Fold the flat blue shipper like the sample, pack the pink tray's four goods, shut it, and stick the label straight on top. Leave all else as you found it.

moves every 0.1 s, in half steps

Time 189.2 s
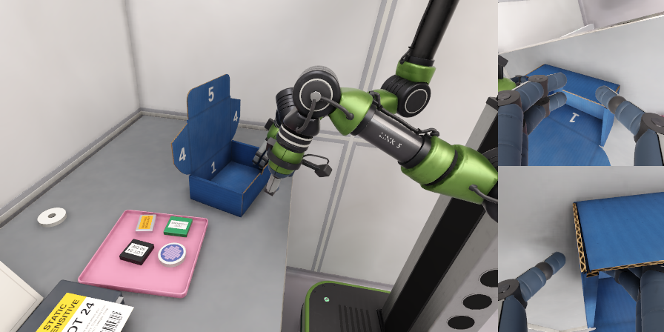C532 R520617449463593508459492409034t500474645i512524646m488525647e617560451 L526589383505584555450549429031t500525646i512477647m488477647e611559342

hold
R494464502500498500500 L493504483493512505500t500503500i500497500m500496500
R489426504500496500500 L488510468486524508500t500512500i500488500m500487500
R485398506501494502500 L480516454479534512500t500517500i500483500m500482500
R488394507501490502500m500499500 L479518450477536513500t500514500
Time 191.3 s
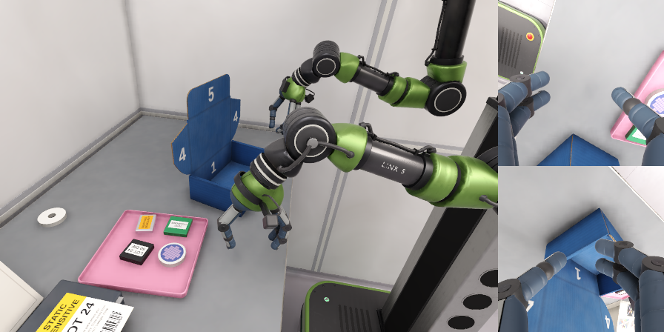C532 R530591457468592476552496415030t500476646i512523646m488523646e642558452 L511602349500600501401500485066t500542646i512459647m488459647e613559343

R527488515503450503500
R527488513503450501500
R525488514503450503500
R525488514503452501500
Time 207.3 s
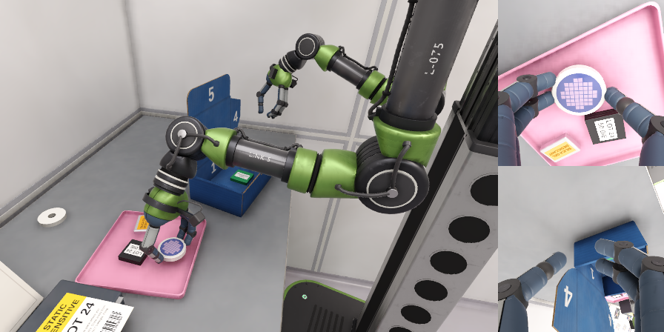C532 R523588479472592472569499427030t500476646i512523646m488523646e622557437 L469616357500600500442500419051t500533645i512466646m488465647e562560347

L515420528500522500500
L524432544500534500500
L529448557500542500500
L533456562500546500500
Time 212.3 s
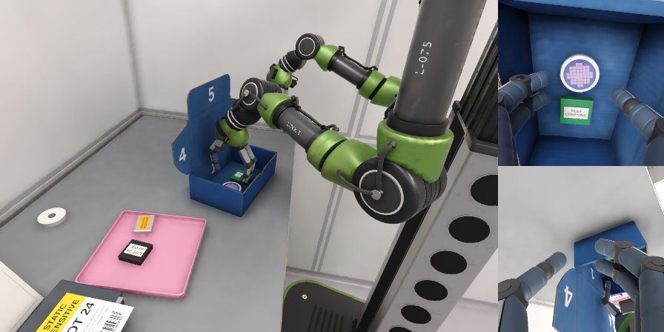C532 R523588479471592472569499427030t500476646i512523646m488523646e622557437 L497606417500600500410500543064t500541645i512460646m488460647e563559340

L479446418500482500500i500503500m500503500
L465480387500474500500t500497500i500503500m500503500
L453498374500470500500t500494499i500506499m500506499
L437504377498468501500t500498500i500501500m500501500
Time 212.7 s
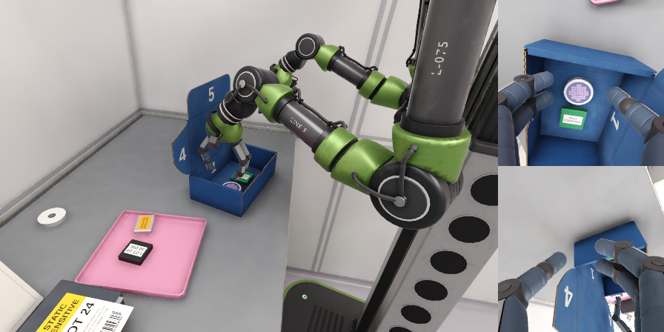C532 R523588479471592472569499427030t500476646i512523646m488523646e622557437 L492599402501600501405500532055t500536645i512464646m488464646e569558336

L421508385498466501500t500501500
L403508400498464501500t500503501
L388510417498464501500
L375508437498464501500
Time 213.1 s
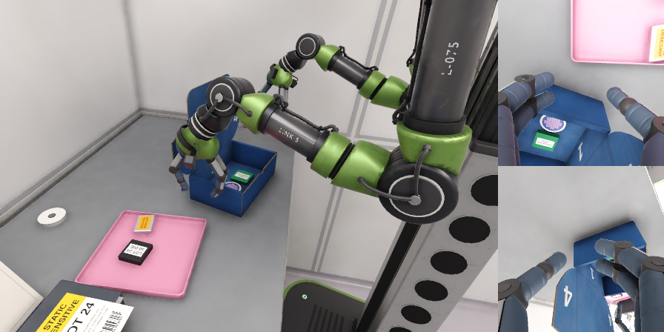C532 R523588479471592472569499427030t500476646i512523646m488523646e622557437 L478601385501600501401501513056t500537646i512464646m488464647e570559342

L365508456499466503500
L358506472499468503500
L364506482499470503500
L402502491498478501500
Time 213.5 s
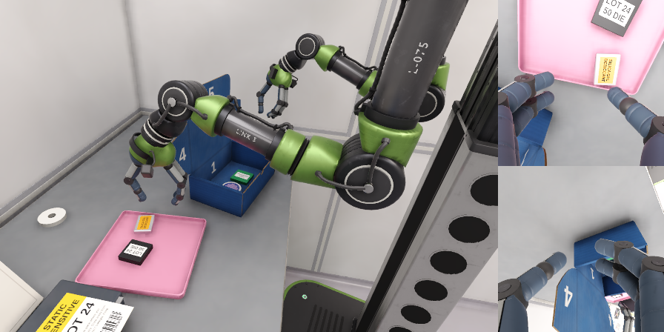C532 R523588479471592472569499427030t500476646i512523646m488523646e622557437 L456602379501600501400501494057t500538646i512464646m488464647e553560350

L447500495
L482498498
hold
L502498499501500502500
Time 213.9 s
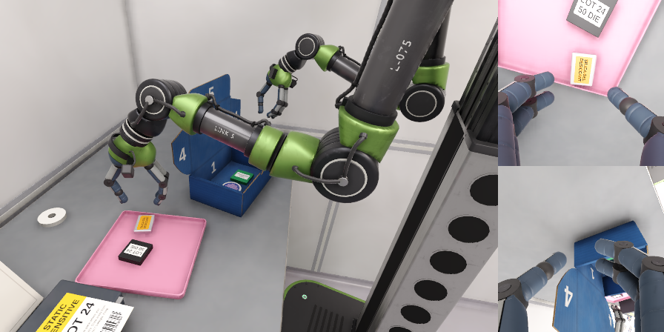C532 R523588479472592472569499427030t500476646i512523646m488523646e622557437 L449602378501600500401501489057t500538646i512464646m488464647e547559352

L503498501
L502520499t500498500i500502500m500502500
L500554494t500494499i500504500m500504500
L501580491500502500500t500498500i500501500m500502500
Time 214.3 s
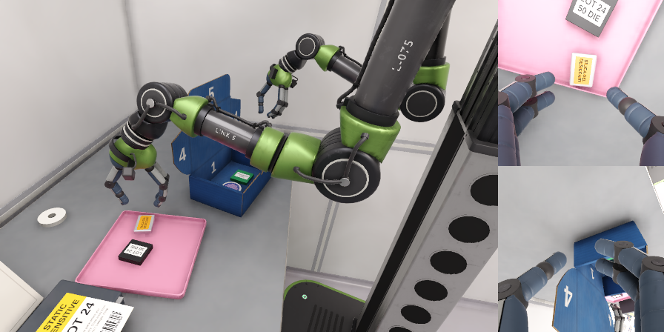C532 R523588479471592472569499427030t500476646i512523646m488523646e622557437 L449604378500600500401500489055t500537646i512465647m488464647e547559352

L501582491
L502572495
L503560497
L501544497
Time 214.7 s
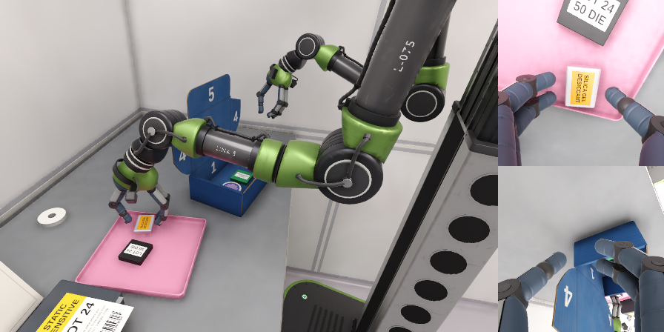C532 R523588479471592472569499427030t500476646i512523646m488523646e622557437 L448618377501600500401501490052t500535646i512465646m488466647e548559352

hold
hold
L502502499
Lt500495500i500505500m500505500
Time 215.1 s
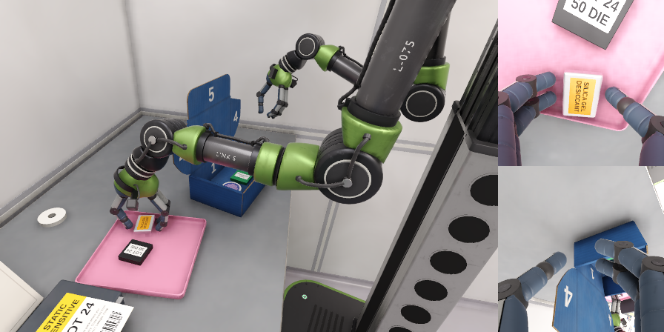C532 R523588479472592472569499427030t500476646i512523646m488523646e622557437 L448621377500600500401500490052t500535646i512465646m488466647e548559352

hold
Lt500495500i500505500m500505500
Lt500495500i500505500m500505500
Lt500494500i500505500m500505500
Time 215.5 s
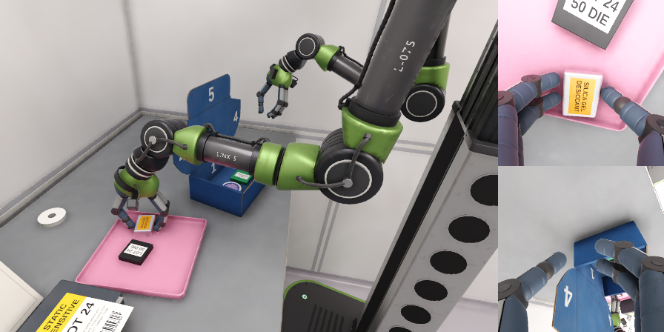C532 R523588479471592472569499427030t500476646i512523646m488523646e622557437 L448621377500600500401500490042t500530646i512471647m488472647e548559352

Lt500494500i500505500m500505500
Lt500499500i500505500m500501500
Lt500497499i500502499m500502499
Lt500493498i500504499m500505499
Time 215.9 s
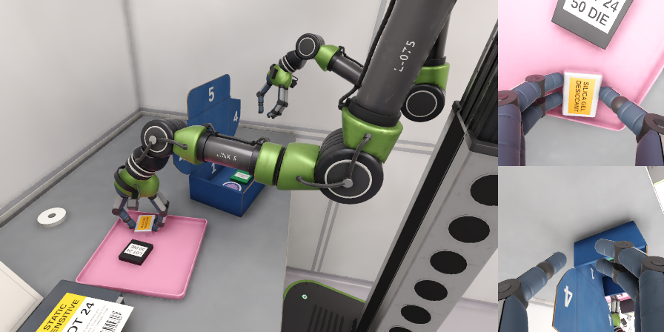C532 R523588479471592472569499427030t500476646i512523646m488523646e622557437 L448621377500600500401500490038t500528646i512474647m488473647e548559352

Lt500489497i500506498m500508498
Lt500489497i500507498m500508498
Li500508498m500509498
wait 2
L502478499
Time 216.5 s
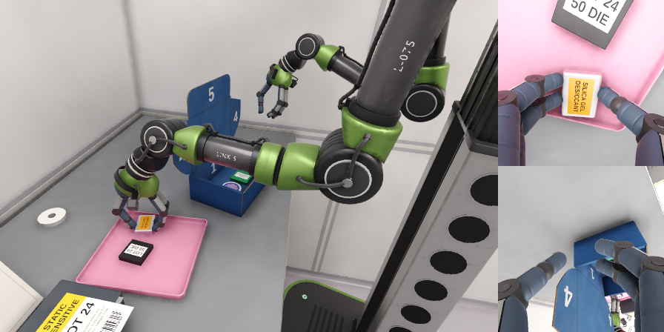C532 R523588479471592472569499427030t500476646i512523646m488523646e622557437 L448621377500600500401500490036t500526645i512474646m488474647e548559352

L504454499
L516428498500502500500
L537414496500506500500
L572420491500512500500
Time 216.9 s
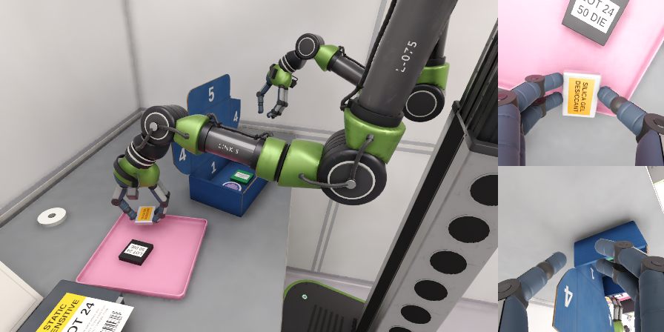C532 R523588479472592472569499427030t500476646i512523646m488523646e622557437 L450612377500600500400500491035t500526645i512474646m488474647e550560351

L603432488500516500500
L623448491500520500500
L627456500498522501500
L619464520500522500500
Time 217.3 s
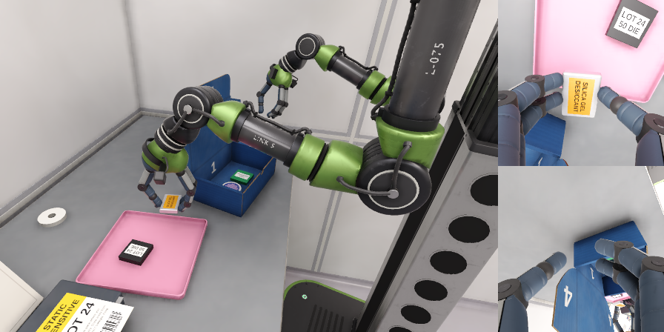C532 R523588479471592472569499427030t500476646i512523646m488523646e622557437 L468602376500600500400500501035t500526645i512474646m488474647e565559345

L607472542500522500500
L593480567499522498500
L580486589499524498500
L568490609501524497500
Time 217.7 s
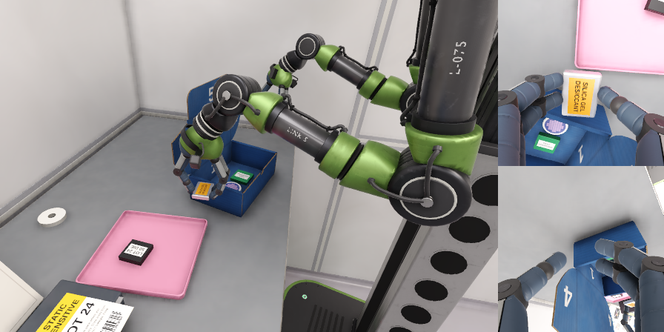C532 R523588479471592472569499427030t500476646i512523646m488523646e622557437 L482599383499600499401499512035t500526645i512474646m488474647e573558338

L562494622502524499500
L557496630502524499500
L559498634502524499500
L557498635502524499500
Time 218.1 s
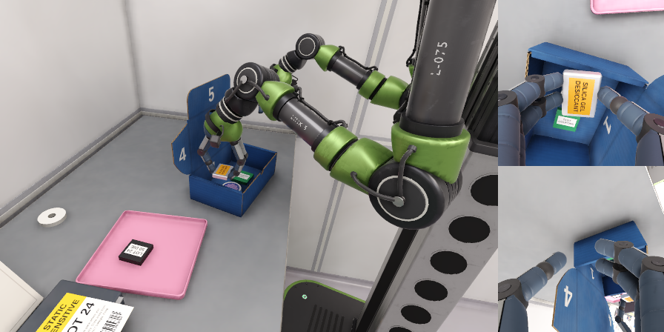C532 R523588479472592472569499427030t500476646i512523646m488523646e622557437 L493598405499600499404500527035t500526645i512474646m488474647e566559337

L557498635502524499500
L557498635501524497500
L556496626501522497500
L540496592
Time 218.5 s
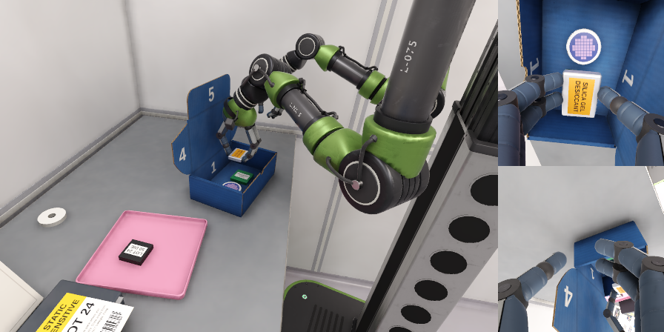C532 R523588479472592472569499427030t500476646i512523646m488523646e622557437 L502598427500600499408500539035t500526645i512474646m488474647e558560346

L523496549502508499500
hold
hold
hold
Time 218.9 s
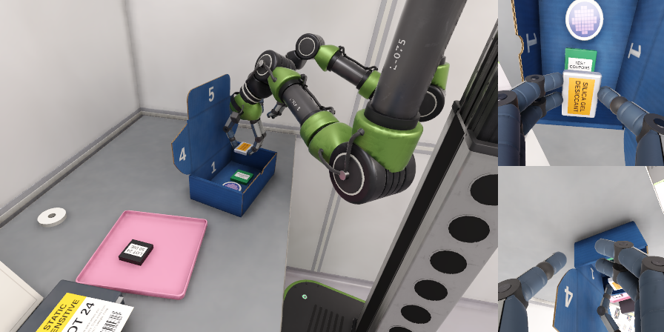C532 R523588479472592472569499427030t500476646i512523646m488523646e622557437 L505597433500600500410500543035t500526645i512474646m488474647e556560349

L501500497
hold
hold
hold
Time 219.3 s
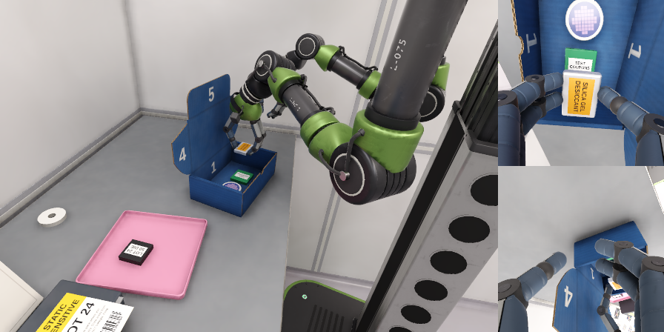C532 R523588479472592472569499427030t500476646i512523646m488523646e622557437 L505597433500600500410500543035t500526645i512474646m488474647e556560349

L501500497
hold
hold
L500520494
L499544492
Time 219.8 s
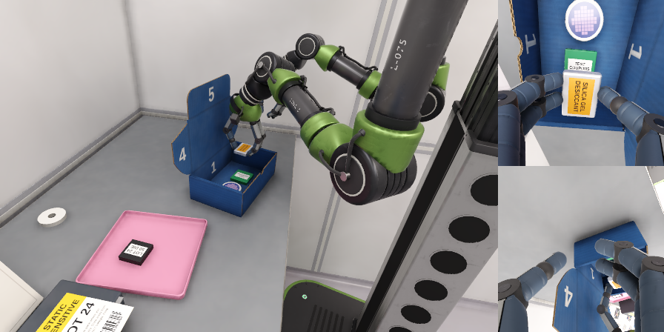C532 R523588479471592472569499427030t500476646i512523646m488523646e622557437 L504599433500600500410500543035t500526645i512474646m488474647e556560349

L498570490
L500582494
L500580496
L501570497
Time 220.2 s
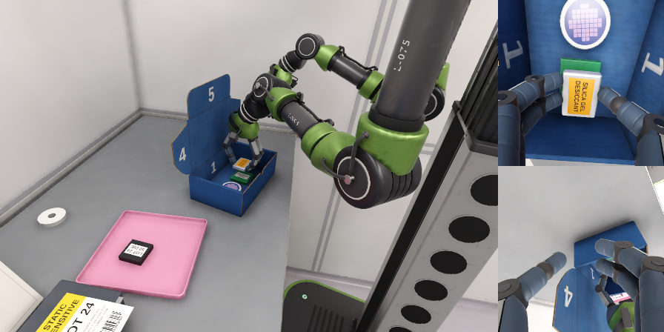C532 R523588479471592472569499427030t500476646i512523646m488523646e622557437 L504612432500600500410500543035t500526645i512474646m488474647e557560347

L501554497
L504540499t500493498i500506498m500507498
L504524499t500498500i500502500m500502500
Lt500501500i500499500m500499500
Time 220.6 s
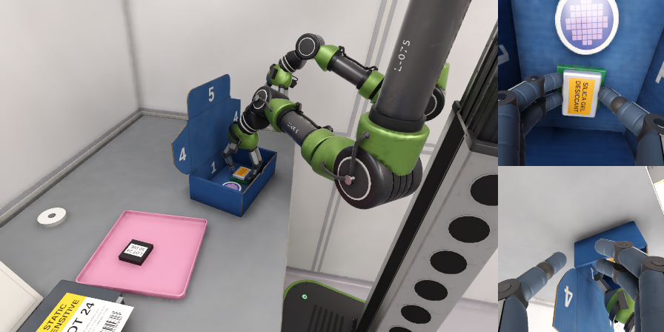C532 R523588479472592472569499427030t500476646i512523646m488523646e622557437 L504618432500600500410500543037t500527646i512473647m488474647e557560347

Lt500502500i500498500m500498500
Lt500503500i500497500m500497500
Lt500504500i500496500m500496500
Lt500505500i500495500m500495500
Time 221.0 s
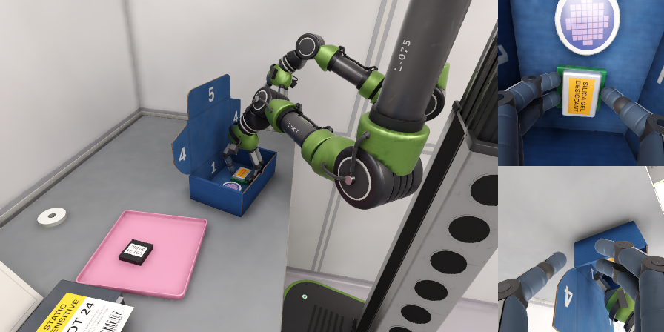C532 R523588479471592472569499427030t500476646i512523646m488523646e622557437 L504618432500600500410500543044t500531645i512470647m488470647e557560347

hold
Lt500503500m500497500
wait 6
L502496499
hold
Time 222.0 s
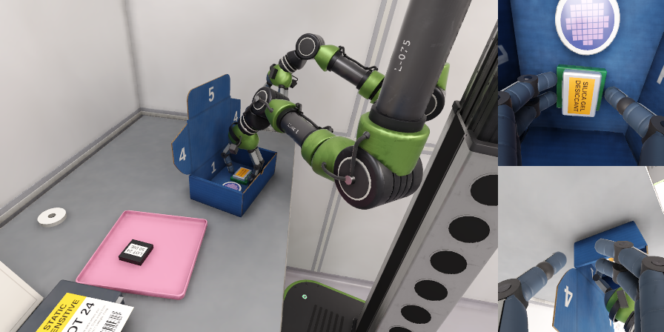C532 R523588479471592472569499427030t500476646i512523646m488523646e622557437 L504618432500600500410500543051t500534645i512467646m488467647e557560347

hold
hold
hold
L499458498
L499416498t500504500i500496500m500496500
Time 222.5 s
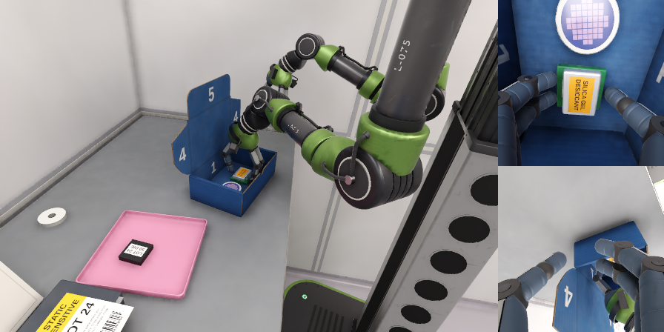C532 R523588479471592472569499427030t500476646i512523646m488523646e622557437 L504617432500600500410500543051t500534645i512467646m488467647e557560347

L499388492500498500500t500508500i500491500m500492500
L498392484500492500500i500492500
L491424461500480500500t500505500
L482460436500466500500
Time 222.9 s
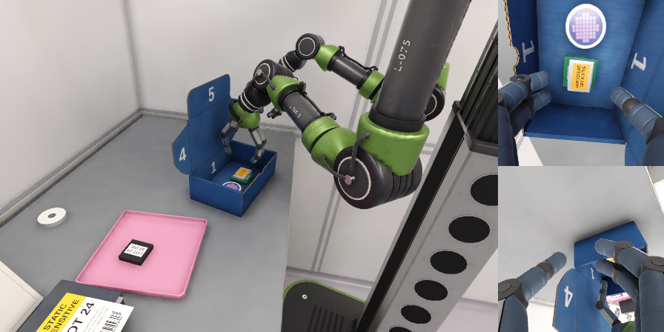C532 R523588479471592472569499427030t500476646i512523646m488523646e622557437 L504600430500600501408500539066t500542645i512459647m488459647e557560347

L474486418500456500500
L470498411500450500500
L468502412498448501500
L465504415498448501500
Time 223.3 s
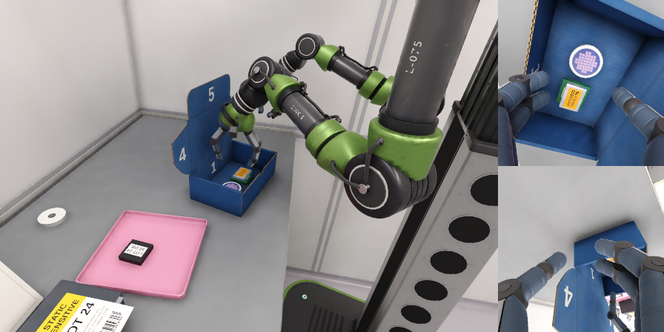C532 R523588479471592472569499427030t500476646i512523646m488523646e622557437 L500599419500600501402500518067t500543645i512459646m488459647e561559342

L459504417498448501500
L452504420500450500500
L447502424500450500500
L443502426498450501500
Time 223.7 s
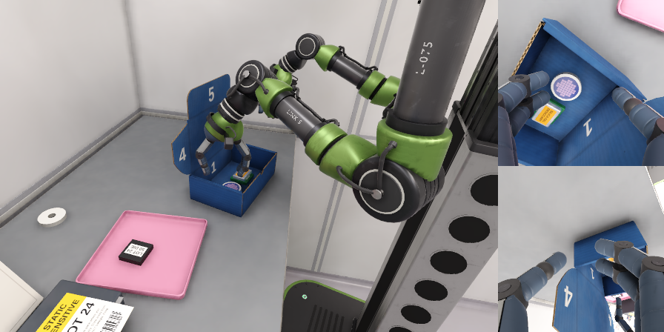C532 R523588479471592472569499427030t500476646i512523646m488523646e622557437 L491600404500600501401501485067t500543645i512459646m488459647e563559341

L439502427498448501500
L437504428498448501500
L438504430498448501500
L438504430498448501500
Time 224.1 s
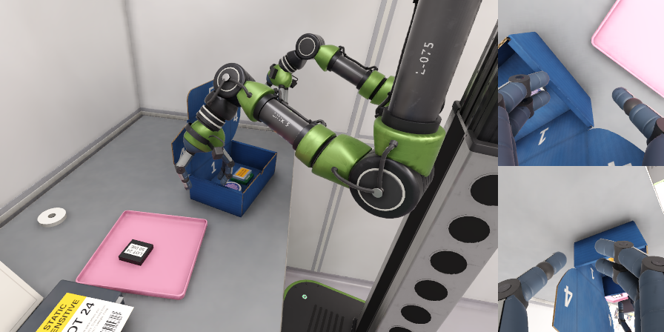C532 R523588479471592472569499427030t500476646i512523646m488523646e622557437 L481600392500600501410501457067t500543645i512459646m488459647e562560344

L438502430498450501500
L438502430498450501500
L437502428498450501500
L437502428500448500500
